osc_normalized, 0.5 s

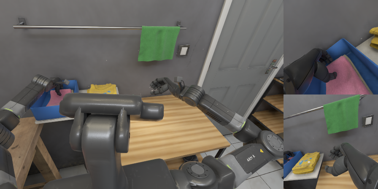R 505 -246 319, 41 72 -55, 91 -30 28, 35, tips 15 22 125, 21 72 125, 4 71 125, -13 72 122, -27 74 109. L 776 271 181, 31 0 -95, -95 0 -31, 40, tips 15 -19 124, 21 -74 125, 4 -74 125, -13 -75 122, -28 -77 109. Base. Camera -91 -10 731, 78 -23 -58, -24 -97 6

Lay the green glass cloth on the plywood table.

[0.000, 0.000, 0.000, 0.000, 0.000, 0.000, 0.26, 0.000, 0.000, 0.000, 0.000, 0.000, 0.000, 0.000, 0.000, 0.000, 0.000, 0.000, 0.000, 0.000, 0.000, 0.000, 0.012, 0.002, 0.170, -0.004, -0.074, 0.000, 0.16, 0.000, 0.000, 0.000, 0.000, 0.000, 0.000, 0.000, 0.000, 0.000, 0.000, 0.000, 0.000, 0.000, 0.000, 0.000, 0.000, 0.000, 0.000]
